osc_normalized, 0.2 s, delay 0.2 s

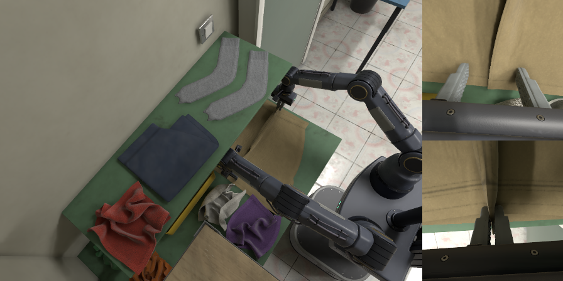R 639 -229 805, 0 17 -98, 100 -1 0, 5. L 652 206 797, 0 0 -100, -100 0 0, 62. Base. Camera 406 490 2070, 30 -27 -91, -81 -58 -10

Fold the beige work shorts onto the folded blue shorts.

[0.000, 0.000, 0.000, 0.000, 0.000, 0.000, 1.00, -0.001, 0.000, -0.005, 0.000, 0.000, 0.000, 0.02, 0.000, 0.000, 0.000]
